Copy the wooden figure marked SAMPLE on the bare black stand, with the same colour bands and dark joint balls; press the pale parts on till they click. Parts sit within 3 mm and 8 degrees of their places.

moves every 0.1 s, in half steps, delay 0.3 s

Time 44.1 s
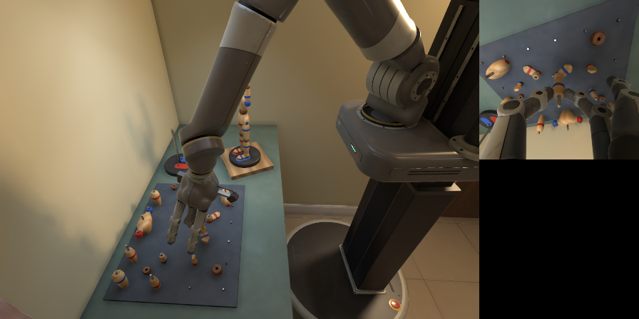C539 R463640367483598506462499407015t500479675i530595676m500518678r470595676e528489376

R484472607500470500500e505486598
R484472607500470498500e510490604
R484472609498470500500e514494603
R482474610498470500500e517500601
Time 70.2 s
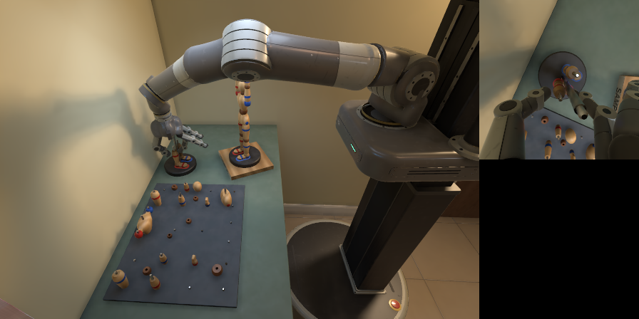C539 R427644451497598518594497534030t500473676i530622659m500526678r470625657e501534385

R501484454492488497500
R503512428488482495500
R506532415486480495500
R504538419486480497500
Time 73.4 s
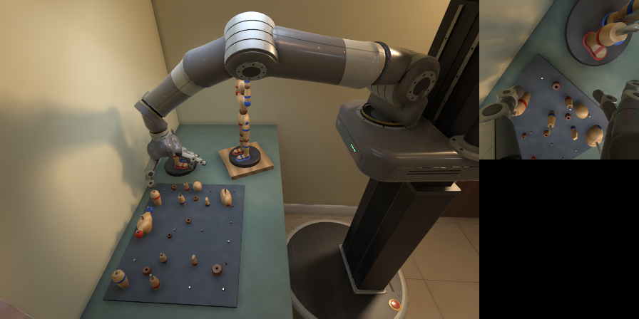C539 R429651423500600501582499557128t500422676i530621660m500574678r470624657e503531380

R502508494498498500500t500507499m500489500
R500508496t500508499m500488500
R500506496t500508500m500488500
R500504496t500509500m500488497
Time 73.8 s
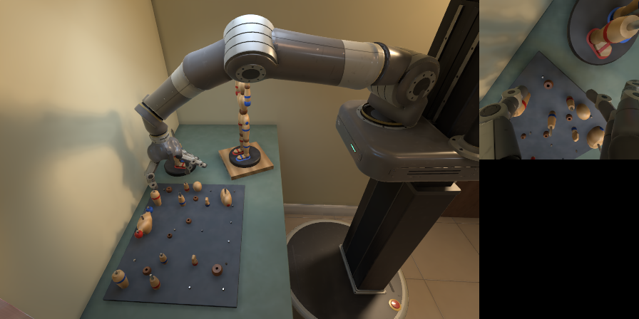C539 R429653422500600500582500558109t500429676i530621661m500561678r470624657e503532380

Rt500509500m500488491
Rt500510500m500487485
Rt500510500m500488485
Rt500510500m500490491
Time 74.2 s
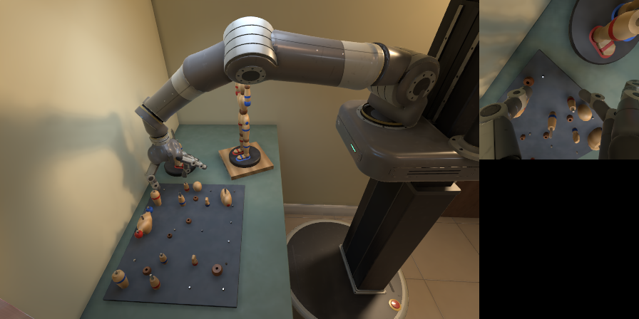C539 R429655421500600500581500558081t500439676i530621661m500544675r470624657e502533380

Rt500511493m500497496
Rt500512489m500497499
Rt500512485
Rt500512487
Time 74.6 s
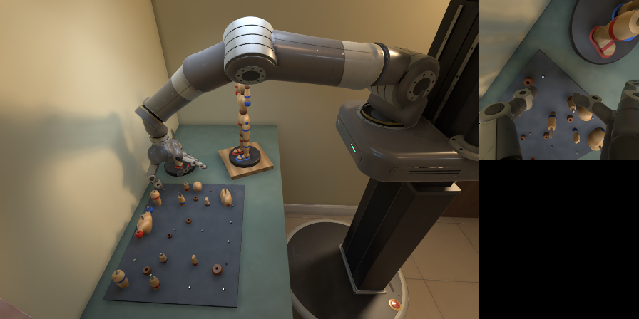C539 R429654421500600500581500558057t500451675i530621661m500531660r470624657e502533380

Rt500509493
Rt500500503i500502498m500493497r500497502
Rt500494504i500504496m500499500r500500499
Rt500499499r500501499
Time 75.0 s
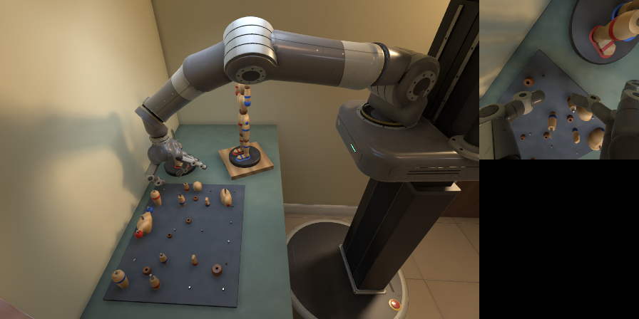C539 R429654421500600500581500558040t500466659i530621661m500530660r470624657e502533380

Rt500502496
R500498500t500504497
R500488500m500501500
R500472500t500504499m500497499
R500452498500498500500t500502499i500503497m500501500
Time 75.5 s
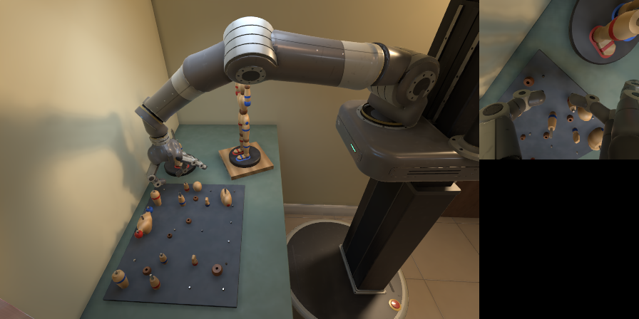C539 R429654421500600500581500558039t500465659i530620661m500528660r470625657e502533380

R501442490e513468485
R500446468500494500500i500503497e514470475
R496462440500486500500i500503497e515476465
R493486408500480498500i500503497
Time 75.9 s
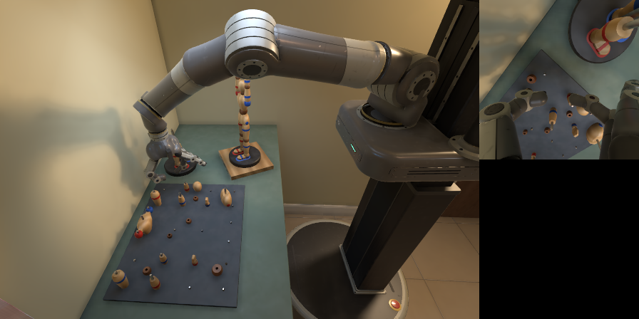C539 R429647421500600500581500559036t500468658i530619662m500528660r470625657e505527378

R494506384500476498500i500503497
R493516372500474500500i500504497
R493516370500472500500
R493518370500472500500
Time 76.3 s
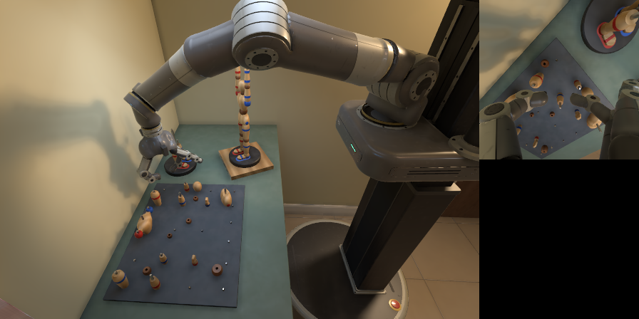C539 R428640404500600500573500568037t500469657i530617664m500529660r470625657e508523368

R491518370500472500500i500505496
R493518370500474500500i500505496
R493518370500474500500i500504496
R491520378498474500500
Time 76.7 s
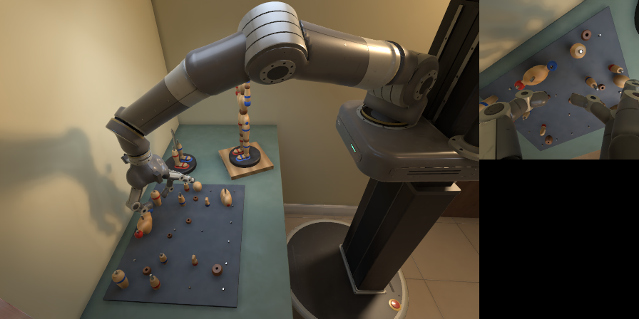C539 R427644376500600500557500582037t500469657i530620661m500529660r470625657e512527357

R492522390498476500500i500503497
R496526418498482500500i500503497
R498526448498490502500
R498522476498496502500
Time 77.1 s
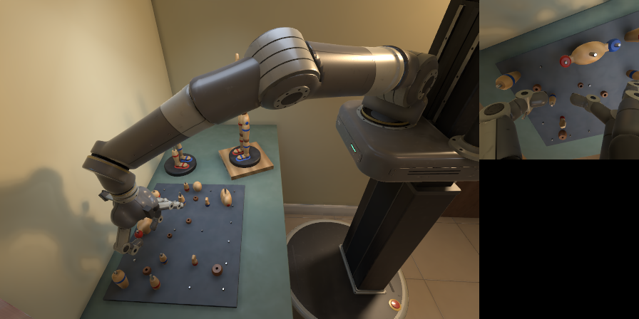C539 R426649348500600500540500592037t500469657i530621660m500529660r470625657e514536349

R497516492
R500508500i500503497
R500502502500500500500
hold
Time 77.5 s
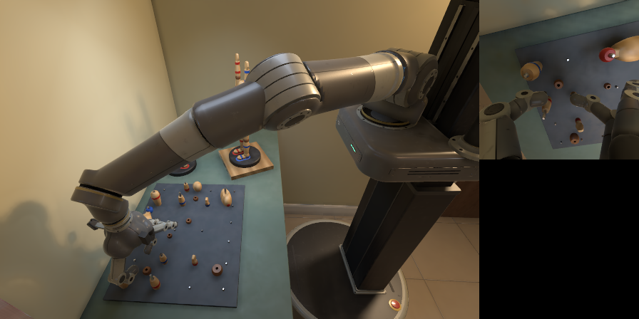C539 R425654338500600500533500594037t500469657i530621661m500529660r470625657e513541347

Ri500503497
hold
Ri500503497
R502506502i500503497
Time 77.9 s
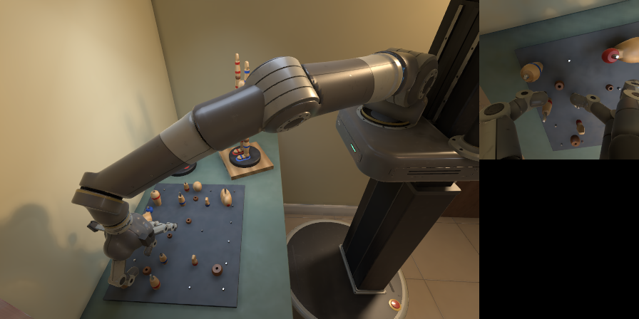C539 R425654338500600500533500594037t500469657i530619662m500529660r470625657e513542347

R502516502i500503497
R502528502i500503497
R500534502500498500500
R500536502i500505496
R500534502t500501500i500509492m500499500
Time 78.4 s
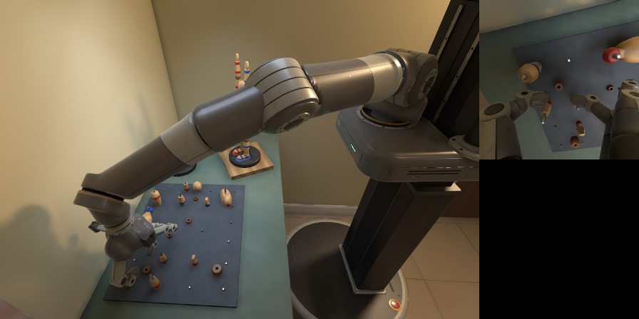C539 R425657338500600500533500594037t500469657i530616664m500529660r470625657e513544347

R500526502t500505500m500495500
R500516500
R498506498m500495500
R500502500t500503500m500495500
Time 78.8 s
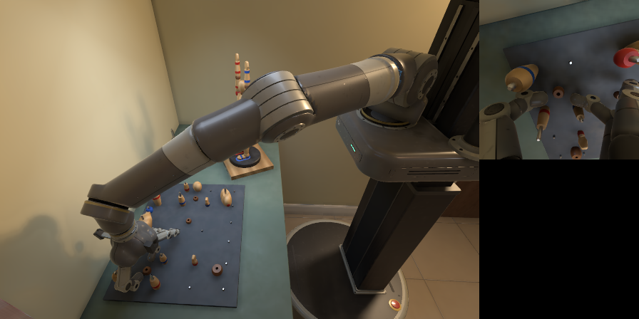C539 R426665338500600500532500595036t500469657i530619662m500529660r470625657e512549348

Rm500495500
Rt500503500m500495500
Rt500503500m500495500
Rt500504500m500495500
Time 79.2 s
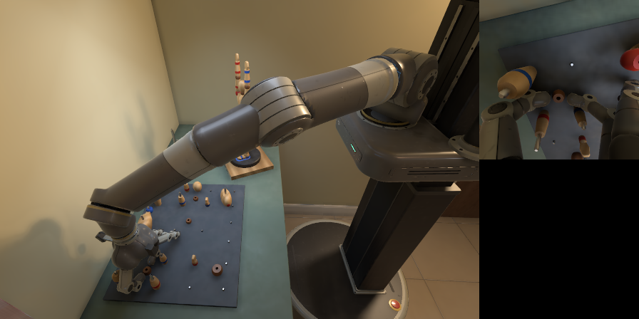C539 R425666338500600500532500595025t500474658i530620662m500522660r470625657e512550348

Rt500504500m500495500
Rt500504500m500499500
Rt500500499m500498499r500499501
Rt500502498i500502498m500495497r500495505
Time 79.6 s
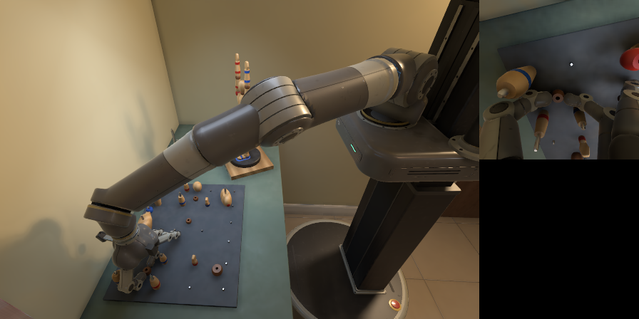C539 R425666338500600500532500595016t500477658i530620662m500516660r470625657e512550348

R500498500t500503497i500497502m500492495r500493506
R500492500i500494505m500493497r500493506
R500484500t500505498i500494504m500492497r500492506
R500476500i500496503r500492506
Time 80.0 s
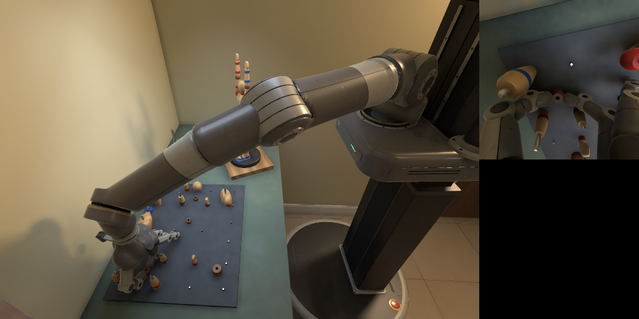C539 R425666338500600500532500595015t500477658i530617664m500516659r470621660e512549348

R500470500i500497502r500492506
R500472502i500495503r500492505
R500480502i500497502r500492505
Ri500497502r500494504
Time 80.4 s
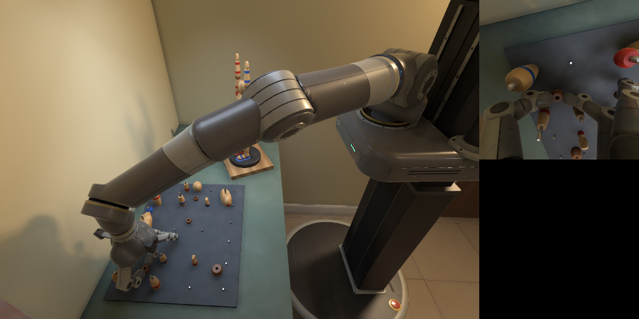C539 R426661338500600500532500595014t500477658i530610669m500515660r470612667e512546348

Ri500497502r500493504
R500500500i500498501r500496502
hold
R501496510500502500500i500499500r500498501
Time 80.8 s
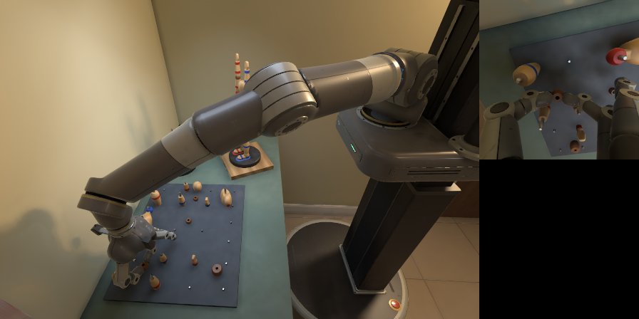C539 R426659338500600500532500595014t500477658i530606671m500515660r470603673e513544348

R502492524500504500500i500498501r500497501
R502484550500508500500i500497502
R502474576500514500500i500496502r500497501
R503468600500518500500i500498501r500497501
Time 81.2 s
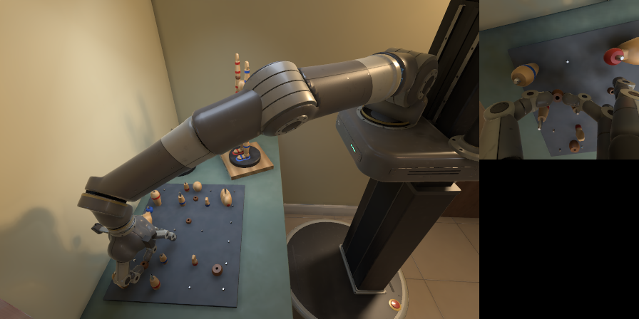C539 R426658341500600500534500594014t500477658i530604672m500515660r470599675e513542348

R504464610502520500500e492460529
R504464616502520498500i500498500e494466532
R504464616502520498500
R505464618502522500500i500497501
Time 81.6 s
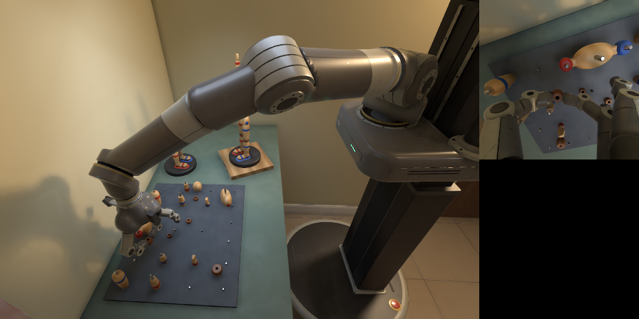C539 R426651361500600501546500589014t500477658i530601674m500515660r470595676e512533354

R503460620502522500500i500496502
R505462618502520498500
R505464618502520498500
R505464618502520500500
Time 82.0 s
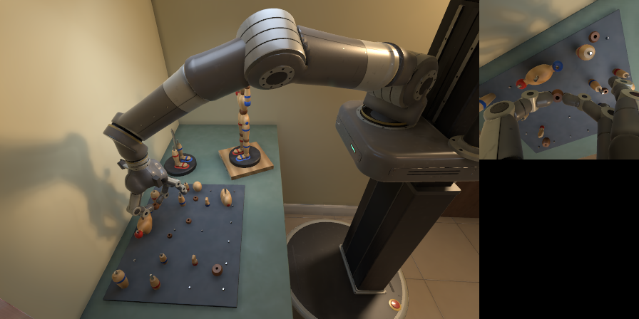C539 R427643387500600501560499580014t500477658i530597675m500515660r470595676e510526363

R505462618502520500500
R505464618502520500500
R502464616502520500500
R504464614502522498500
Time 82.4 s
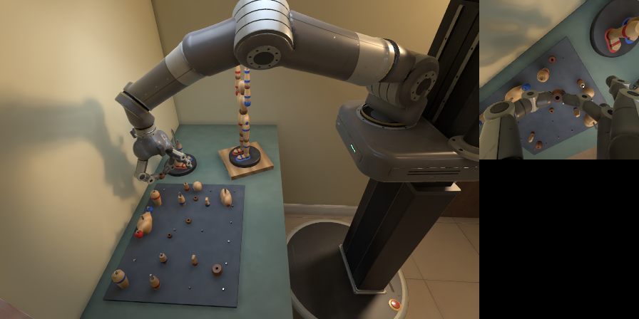C539 R427635414501600502571498570014t500477658i530595676m500515660r470595676e507522375

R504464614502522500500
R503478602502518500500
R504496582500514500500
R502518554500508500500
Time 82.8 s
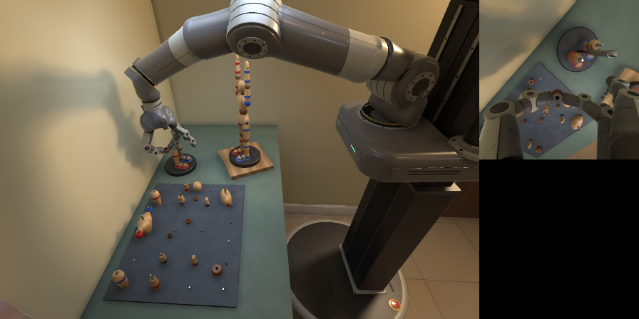C539 R428627439502600503582497557014t500477658i530595677m500515660r470595676e505521389

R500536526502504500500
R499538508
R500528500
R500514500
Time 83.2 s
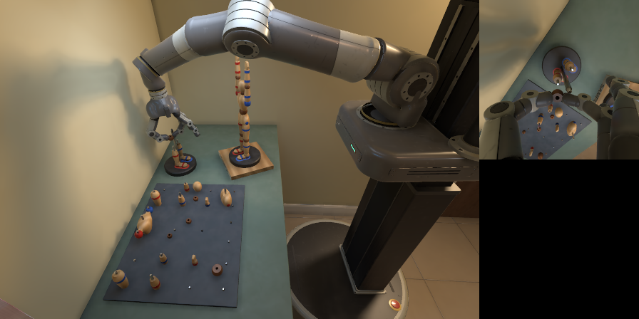C539 R428630452502600503586496551014t500477658i530595677m500515660r470595676e503526397

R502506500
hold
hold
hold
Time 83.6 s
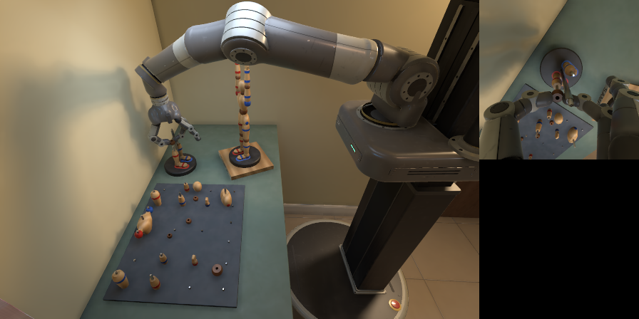C539 R428634453502600504586496551014t500477658i530595677m500515660r470595676e502528397

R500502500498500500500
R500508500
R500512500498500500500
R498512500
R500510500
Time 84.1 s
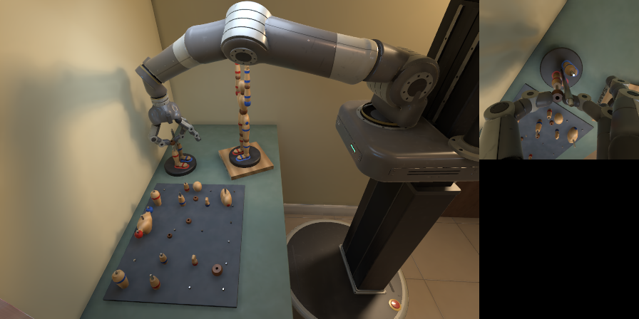C539 R428634452502600503586497551014t500477658i530595677m500515660r470595676e502529398

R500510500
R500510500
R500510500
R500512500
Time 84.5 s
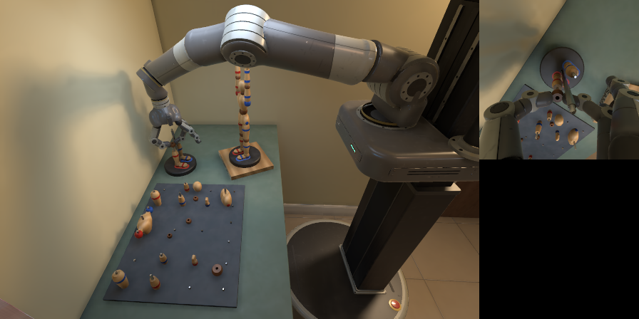C539 R428637452502600503586497551014t500477658i530595677m500515660r470595676e501530398

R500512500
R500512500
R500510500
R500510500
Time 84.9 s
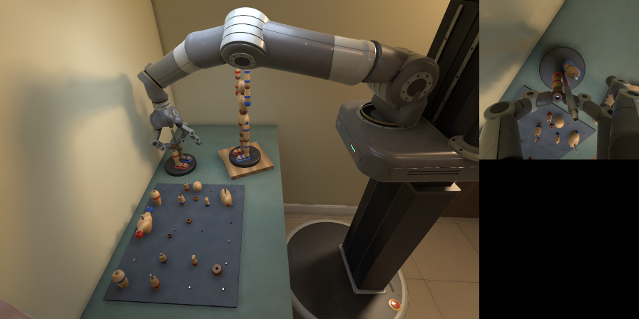C539 R428640452502600503586497551014t500477658i530595677m500515660r470595676e501532399

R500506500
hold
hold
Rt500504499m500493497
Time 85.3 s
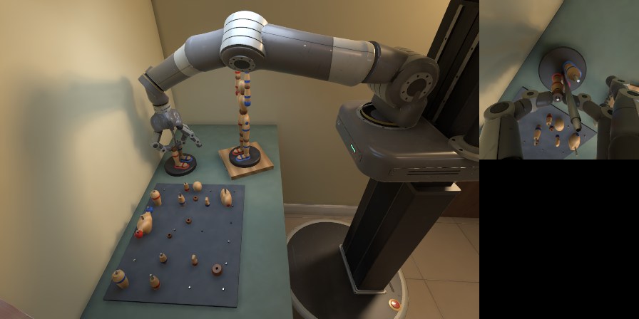C539 R428642452502600503586497551014t500477658i530595677m500515660r470595676e501533399

Rt500502500m500497499
Rt500499500m500501500
Rt500498500m500502500
Rt500496500m500504500
Rt500495500m500505500
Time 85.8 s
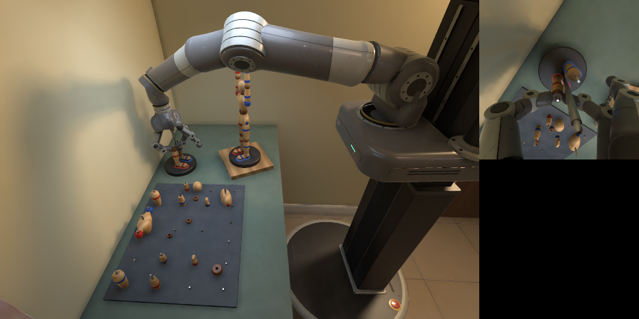C539 R428642452502600503586497551014t500478658i530595677m500515660r470595676e501533399

Rt500495500i500514493m500508500r500513493
Rt500497500i500519489m500507500r500517491
Rt500499500i500522486r500517490
Ri500515489r500516489
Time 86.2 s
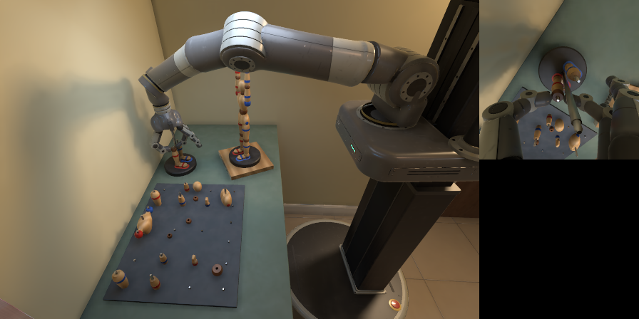C539 R428642452502600503586497551023t500474658i530595676m500520660r470595676e501533399

Ri500512491r500513490
Ri500507494r500510492
hold
Ri500501499
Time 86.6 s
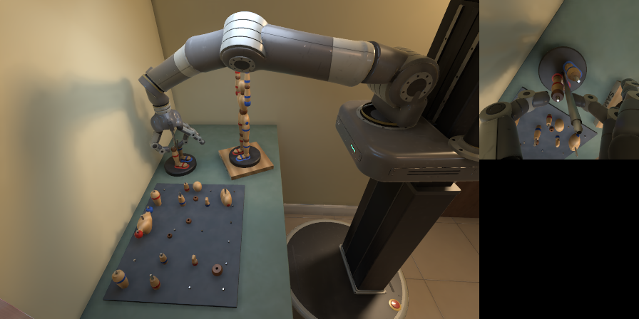C539 R428642452502600503586497551030t500472658i530618662m500525660r470617663e501533399

Ri500505496
Ri500505496r500501499
hold
hold
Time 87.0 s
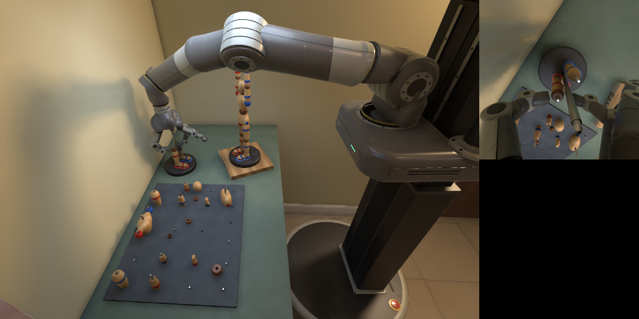C539 R428642452502600503586497551030t500472658i530621660m500526660r470624658e501533399

Rt500494506m500506506
Rt500478516m500525516
Rt500458520m500548519
Rt500448513m500554511
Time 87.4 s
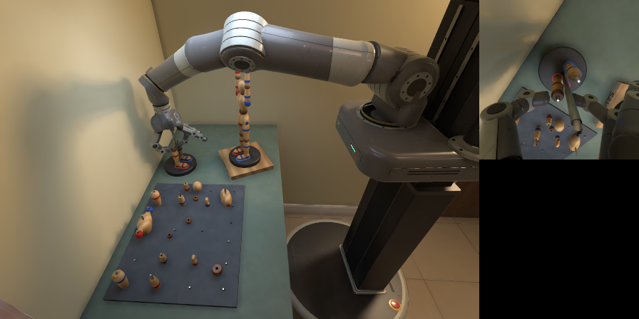C539 R428642452502600503586497551033t500471659i530624658m500527662r470624657e501533399

Rt500457503m500535502
Rm500520497
Rt500488497m500508498
hold
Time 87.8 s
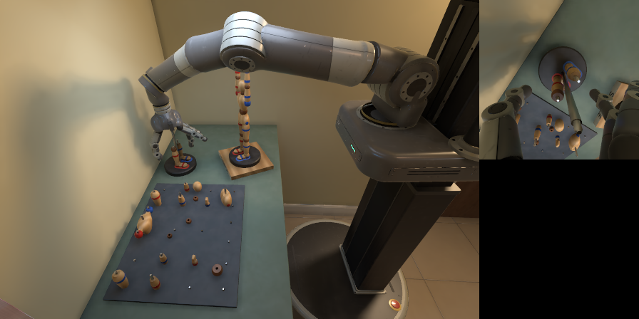C539 R428642452502600503586497551140t500420679i530623658m500583680r470625657e501533399

Rt500497499
R504500494
R509498485500500502500t500503500m500497500
R516496473t500512500m500488500
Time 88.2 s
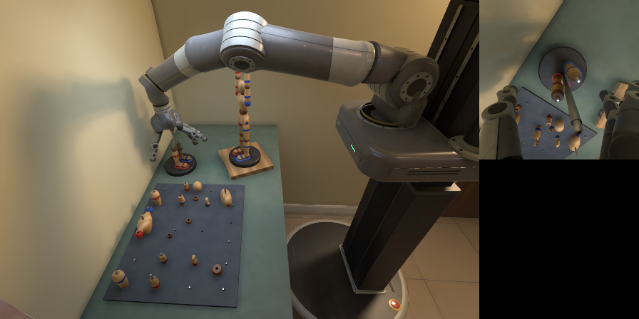C539 R428642452502600503586497551152t500408676i530623658m500590678r470625657e501533399

R523494460502500502500m500488500e508472451
R530494446504500502500t500510499m500489499
R537492435504500504500t500508499m500489499
R539492429504500504500t500507500m500489500
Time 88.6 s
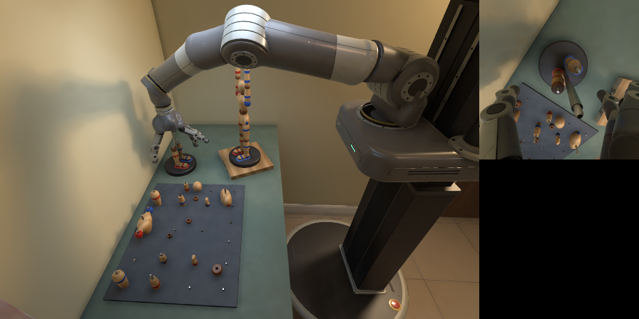C539 R431641447500600503586498551139t500417677i530623658m500580679r470625657e502528392

R537490425506500502500t500506500m500488500
R523492426506500502500t500507499m500487500
R505492431504500502500t500507499m500488500
R483492437504500502500t500508499m500488500
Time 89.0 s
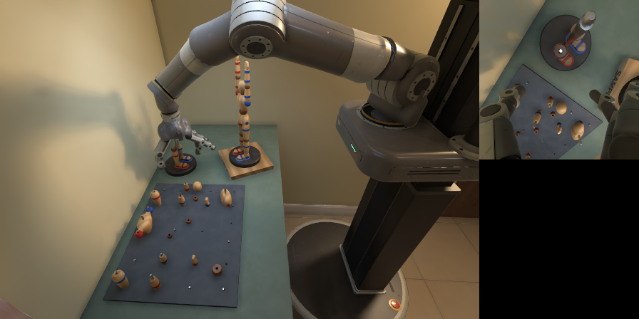C539 R440640432497600507586499551117t500426676i530623658m500567678r470625657e508518376

R466492440504500504500t500509500m500488500
R450492442504500504500t500509500m500488500
R438492446504500502500t500510500m500488500
R436496451504500502500t500510500m500488500
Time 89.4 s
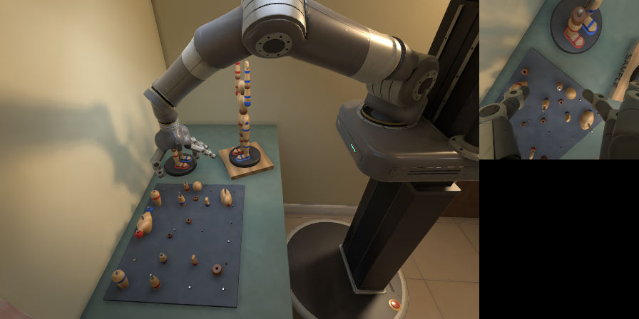C539 R437638417494599510586500551094t500434676i530623658m500551678r470625657e512517366

R442500454504500504500t500510500m500488500
R453504463t500510500m500495500
R466508472502500504500t500512500m500495500
R477514486t500512500m500497500
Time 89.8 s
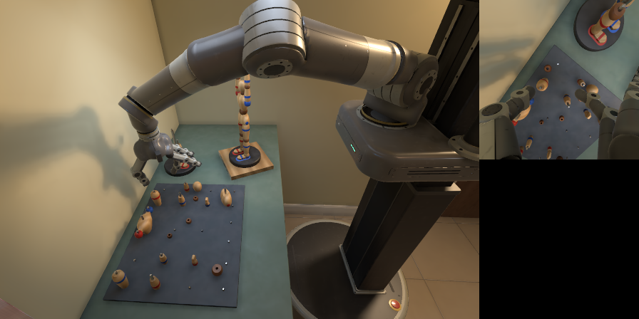C539 R424637406493599514586499551069t500445676i530623658m500537678r470625657e510525361

R489514491t500512500m500497500
R496512496t500512500
R500508500t500502500i500501499m500495499r500499501
Rt500502500m500499500r500501500
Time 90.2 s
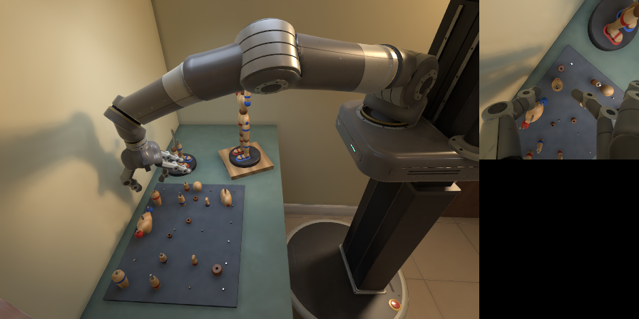C539 R418639401492599515586500551051t500458676i530623658m500532678r470625657e509531361

R500500500t500502500m500498500r500500501
Rt500505499i500500499m500495499r500497503
Rt500501500i500502498m500501500r500499500
R500502502t500502500i500504496
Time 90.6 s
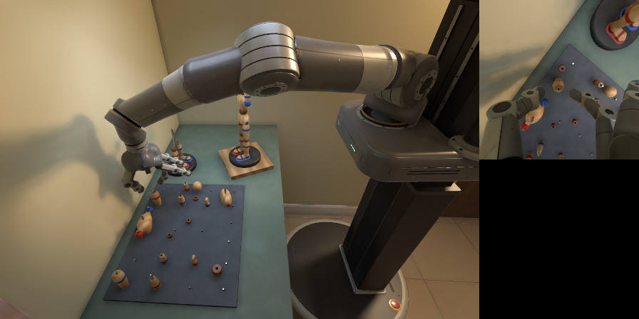C539 R418640401491599515586500551044t500462676i530623659m500530678r470625657e509531361

R500514502i500503497m500504501
R498528500500498500500i500505496r500503497
R498538500t500501500i500503497r500503497
R500540500t500503500i500504496m500497500r500505495
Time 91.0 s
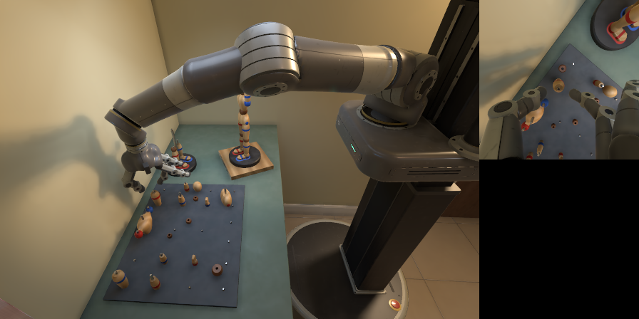C539 R418642401491599515586500551042t500465676i530621660m500530678r470620661e508532361

R500532500t500505500m500495500
R500520500m500495500
R502510500t500505500m500495500
Rt500504500m500495500
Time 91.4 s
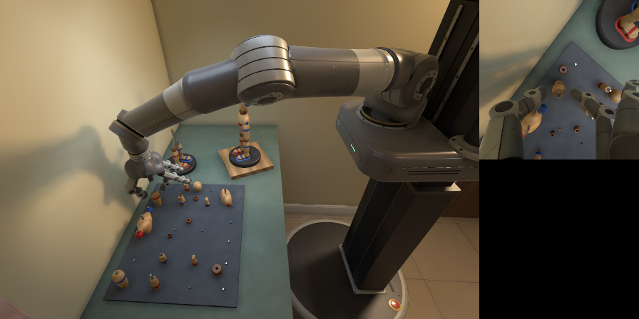C539 R418650401491599515586500552038t500468676i530620661m500529678r470619662e507537362

Rt500504500m500495500
Rt500504500m500495500
Rt500504500m500495500
Rt500500501m500499500
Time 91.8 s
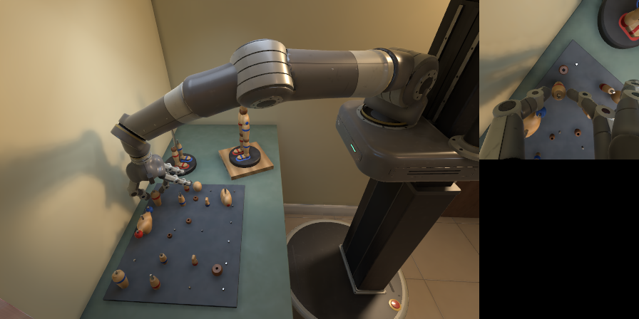C539 R418651401491599515586500552027t500473676i530620661m500523678r470619662e507538362

R500494500t500507497i500503497m500488495r500504496
R500486500t500515494i500499500m500475489r500501499
R500472500t500523490i500496503m500467483r500497503
R500464500t500521491i500495504m500468484r500495504
R500474500t500521491i500496503m500467484r500494504
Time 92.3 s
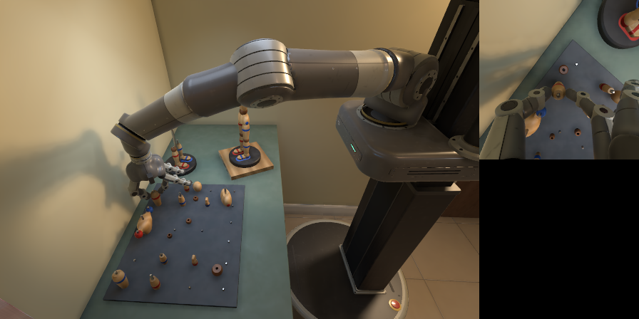C539 R418650401491599515586500552022t500475676i530619662m500520678r470618662e507537361

Rt500521492i500497502r500494504
Rr500495504
Ri500499501r500493504
R500498502
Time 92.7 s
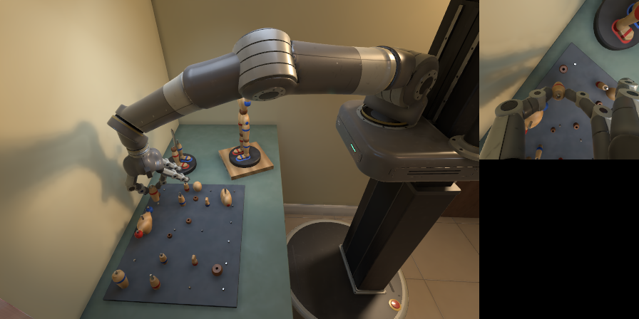C539 R418644401491599515586500552020t500476675i530610669m500519677r470612668e508534361

R503492514500502500500
R506484528r500495502
R512468553500506500500r500495503
R516454575500508500500r500495503
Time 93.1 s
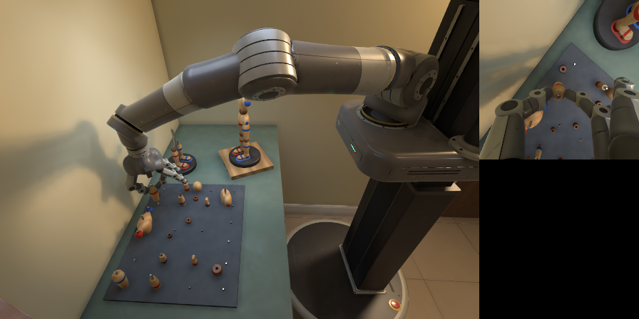C539 R418644402491599515586500552020t500476675i530608671m500519677r470604672e508533362

R519442593500510500500r500495502
R522438603500510498500r500498501
R524436607500510498500
R522438605500510498500r500498500
